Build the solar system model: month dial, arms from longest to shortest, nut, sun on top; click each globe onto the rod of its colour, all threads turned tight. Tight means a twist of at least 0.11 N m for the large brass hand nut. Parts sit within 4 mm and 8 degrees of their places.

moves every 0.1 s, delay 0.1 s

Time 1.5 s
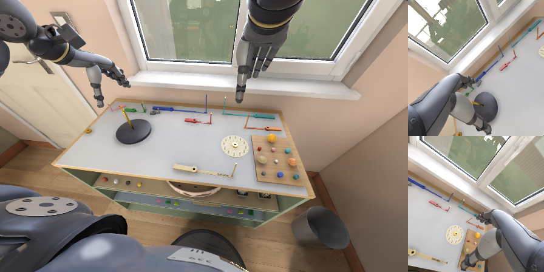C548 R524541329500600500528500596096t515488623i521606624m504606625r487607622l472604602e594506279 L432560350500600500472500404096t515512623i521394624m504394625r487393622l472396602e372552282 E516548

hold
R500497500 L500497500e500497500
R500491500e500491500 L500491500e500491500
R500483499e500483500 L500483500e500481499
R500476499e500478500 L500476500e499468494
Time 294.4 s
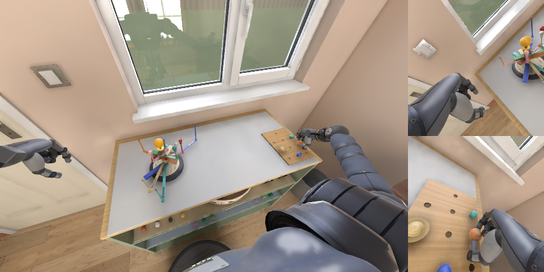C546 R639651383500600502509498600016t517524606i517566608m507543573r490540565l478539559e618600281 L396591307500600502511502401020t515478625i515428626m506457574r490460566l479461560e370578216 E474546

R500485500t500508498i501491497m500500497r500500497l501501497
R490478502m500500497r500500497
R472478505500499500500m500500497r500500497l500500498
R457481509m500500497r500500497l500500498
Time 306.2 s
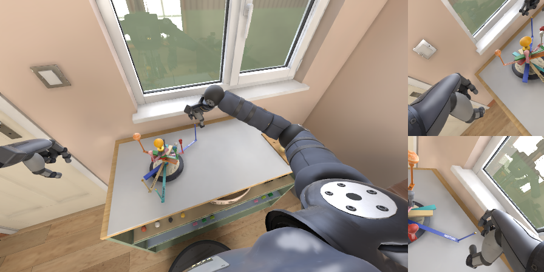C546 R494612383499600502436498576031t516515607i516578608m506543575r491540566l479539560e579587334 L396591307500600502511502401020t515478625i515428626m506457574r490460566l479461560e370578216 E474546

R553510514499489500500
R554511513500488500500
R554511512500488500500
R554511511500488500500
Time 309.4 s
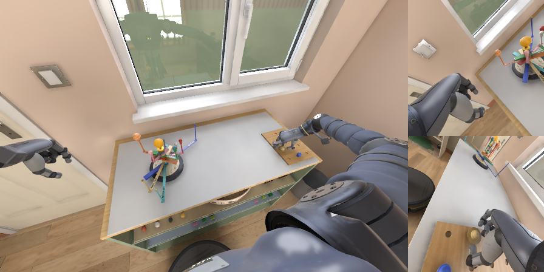C546 R610652374498600500400498508031t516515607i516578608m506543575r491540566l479539560e619574305 L396591307500600502511502401020t515478625i515428626m506457574r490460566l479461560e370578216 E474546

hold
Rt500503499i500496500
R500500500t500505499
Ri501495500
Rt501505500i501495500
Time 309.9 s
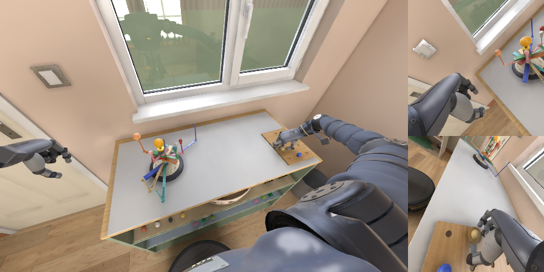C546 R610652374498600500400498508025t516519606i516574608m506543575r491540566l479539560e619574306 L396591307500600502511502401020t515478625i515428626m506457574r490460566l479461560e370578216 E474546

Ri501495500
Ri501495500
Rt500502500i500495500
Rt500499499i500498499m500500499
R500499500t500501499i500497498m501500497r499500498l500500498
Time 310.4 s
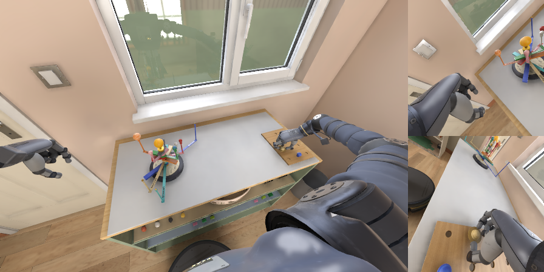C546 R610651374498600500400498508020t517522607i517569608m506543575r491540566l479539560e619574306 L396591307500600502511502401020t515478625i515428626m506457574r490460566l479461560e370578216 E474546

R500491500r500500497
R498480500t500505499i500496499m500500497l500500497
R485470500i501495499m500500497r500500497
R469466498t500505499i501494499m500500497r500500497l501501498
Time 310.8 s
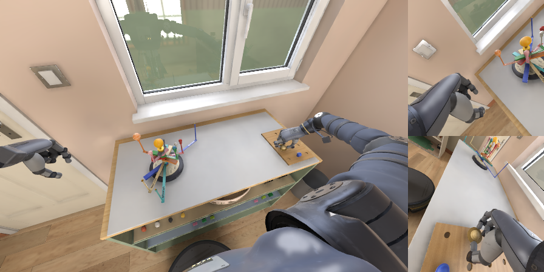C546 R609646374499600500400499508019t517522607i517569607m506543571r490540563l479539557e621567304 L396591307500600502511502401020t515478625i515428626m506457574r490460566l479461560e370578216 E474546

R460465497t500506498i501493498m500500497r500500497l501501498
R457466497i501492497m500500497r500501497l500501498
R456468498t500507497i501491497m500500497l500500498
R456469498t500506498i501492498l500501498
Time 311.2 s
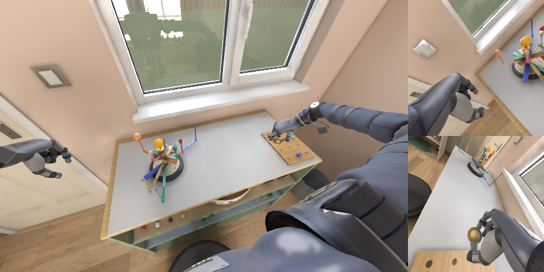C546 R592631373499600500400499508019t517523607i517569608m506543567r490540560l479540554e623552303 L396591307500600502511502401020t515478625i515428626m506457574r490460566l479461560e370578216 E474546

R456469498m500501498r499501498e501491497
R454470497
R453473496
R452476495t500503499i500497499m500500501r500501501l500500501
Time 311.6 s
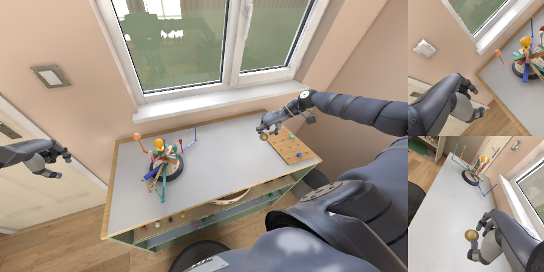C546 R572618371499600500400499508010t517528605i518561606m506544565r490541558l479541553e623550302 L396591307500600502511502401020t515478625i515428626m506457574r490460566l479461560e370578216 E474546

R453479494t501500501i500499501m500499510r500499508l500498507
R470488496t501501501i500497502
R489496499t500503501i500497502m500500507r500499506
Rt500504501i501496501
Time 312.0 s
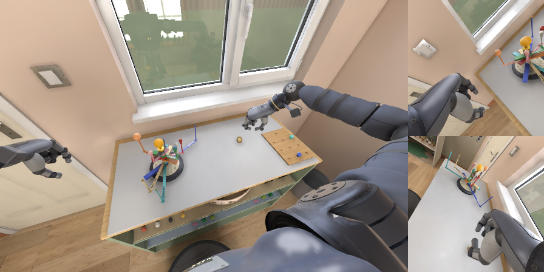C546 R557611369499600501400499508008t518529606i518560607m506543573r490540564l478539558e623557304 L396591307500600502511502401020t515478625i515428626m506457574r490460566l479461560e371578216 E474546

R501500500t500505500i501495500
R500500500t500504500i500495500
Rt500504500i500495500
Rt500503500i500497499
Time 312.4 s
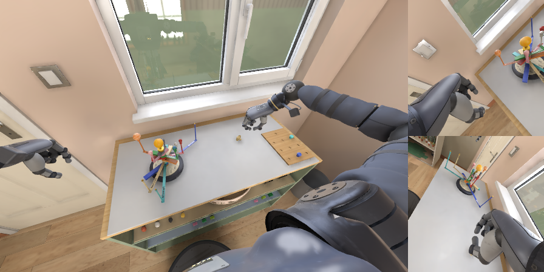C546 R556611369498600500400498508000t518534606i519554608m506543574r490540566l478539560e622558304 L396591307500600502511502401020t515478625i515428626m506457574r490460566l479461560e370578216 E474546

Rt500499500i500505500
R499505505500501500500t500491500i498515499
R498512511501503500500t499482501i497523500
R498515514502509500500t497482501i497520500
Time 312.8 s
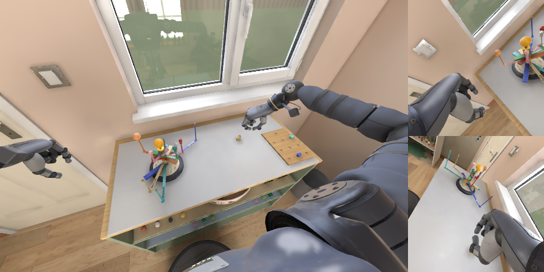C546 R556612370498600500400498509002t518534607i519558608m506543574r490540566l478539560e622560305 L396591307500600502511502401020t515478625i515428626m506457574r490460566l479461560e370578216 E474546

R499513513503515499500
R499511510504518499500
R499510508504519499500
R498510508504519499500t501499500
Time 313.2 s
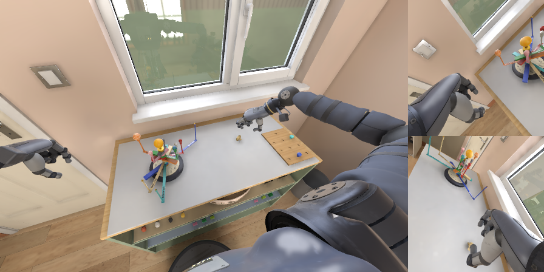C546 R556618376500600504404499528029t515516608i516578608m506543574r490540566l478539560e622560304 L396591307500600502511502401020t515478625i515428626m506457574r490460566l479461560e370578215 E474546

R498510510504519498500
R499511510504519498500
R499511509504519498500
R499510508503519498500
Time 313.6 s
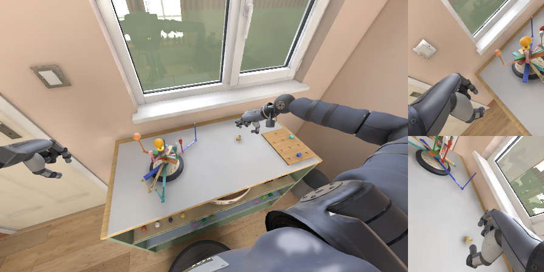C546 R555622380504599509416499554030t516516608i516578608m506543574r490540566l478539560e623558304 L396591307500600502511502401020t515478625i515428626m506457574r490460566l479461560e370578216 E474546

R498510509503519497500
R499511509503519497500
R498511509503519497500
R499510510503520497500
